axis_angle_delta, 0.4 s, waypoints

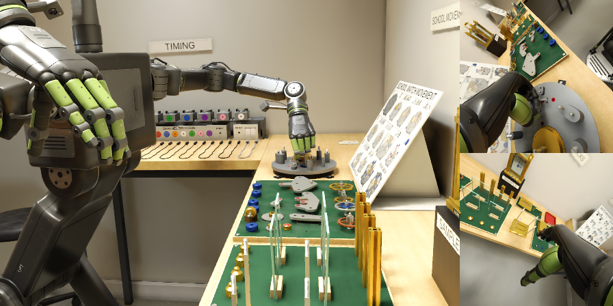R 349 -457 255, 0 0 -100, 100 0 0, 96, tips 15 -12 123, 21 106 124, 4 106 125, -13 107 122, -28 104 102. L 415 411 32, 9 -2 -100, -25 97 -4, 0, tips 17 -38 106, 19 -53 108, 7 -44 68, -10 -41 61, -21 -40 55. Base. Camera 683 -835 344, -36 91 -21, 93 35 -5

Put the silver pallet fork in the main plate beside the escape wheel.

right position: 0.0 0.0 0.0
left position: 0.1 -0.1 -0.7; rotation: -0.19 0.30 0.94 0.1; thumb: 0.0 -0.3 -0.1; index: 0.0 0.2 -0.1; middle: 0.0 0.0 0.0; ring: 0.0 0.0 0.0; little: 0.0 0.0 0.0
base: 0.0 0.0 0.0
